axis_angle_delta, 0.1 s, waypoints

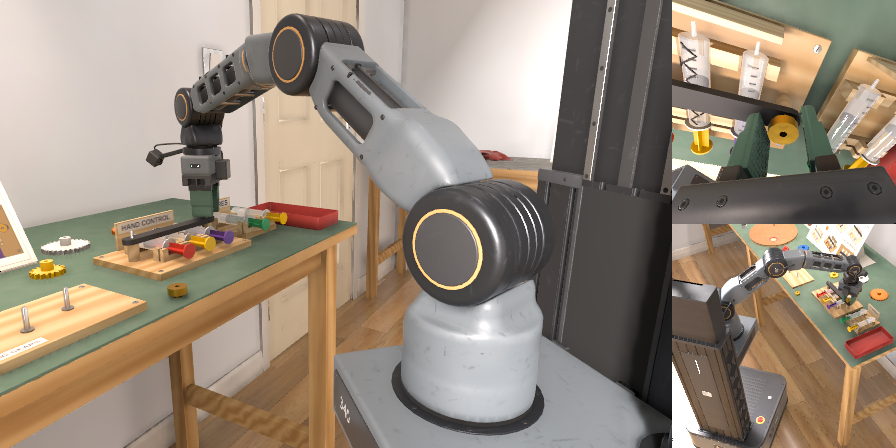R 315 -525 70, 0 0 -100, -30 -95 0, 33. Base. Camera 325 390 259, -28 -93 -24, -96 28 1

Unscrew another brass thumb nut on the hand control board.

position: 0.0 0.0 -0.1; gripper: 1.6
base: -0.1 0.0 0.0
